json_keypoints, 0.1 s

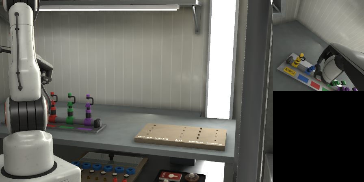R 357 489 149, 0 1 -100, 87 49 1, 0, tips 25 51 154, 26 81 157, 9 63 90, -14 61 80, -31 59 73. Base. Camera -445 -993 472, 69 70 -19, 71 -70 1
{"arm": {"points": [356.8, 488.6, 269.3, 348.4, 484.4, 149.3, 365.8, 494.3, 149.4], "thumb": [24.6, 51.4, 154.4], "index": [25.7, 80.6, 156.8], "middle": [9.3, 63.3, 90.0], "ring": [-14.0, 60.6, 80.5], "little": [-31.3, 58.8, 72.9]}, "base": [0.0, 0.0, 0.000]}

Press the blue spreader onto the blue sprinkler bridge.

{"arm": {"points": [355.5, 487.1, 255.4, 346.6, 482.2, 135.4, 364.1, 492.0, 135.4], "thumb": [28.3, 79.2, 138.7], "index": [31.7, 54.5, 139.9], "middle": [9.3, 64.3, 89.1], "ring": [-15.0, 60.8, 79.3], "little": [-30.5, 58.7, 73.2]}, "base": [-0.2, 0.0, 0.000]}
